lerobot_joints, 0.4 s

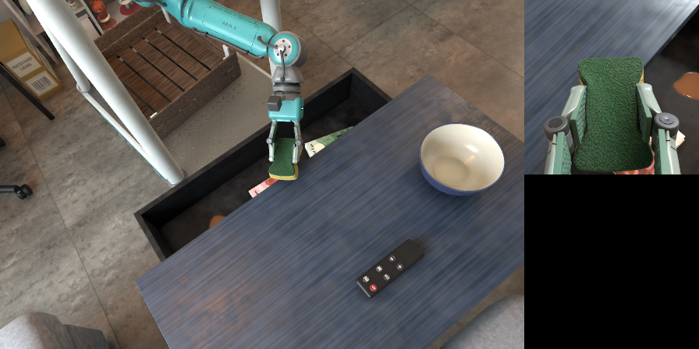R joints -13 -19 104 -51 -68 -96, 689 -81 607, 48 -62 -62, -83 -56 -8, 42. Camera 1039 -356 1357, -41 24 -88, 69 71 -13
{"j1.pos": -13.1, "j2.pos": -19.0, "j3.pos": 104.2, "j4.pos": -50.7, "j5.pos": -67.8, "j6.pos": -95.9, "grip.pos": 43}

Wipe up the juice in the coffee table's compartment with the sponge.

{"j1.pos": -1.5, "j2.pos": -24.8, "j3.pos": 103.1, "j4.pos": -48.6, "j5.pos": -58.5, "j6.pos": -96.3, "grip.pos": 42}
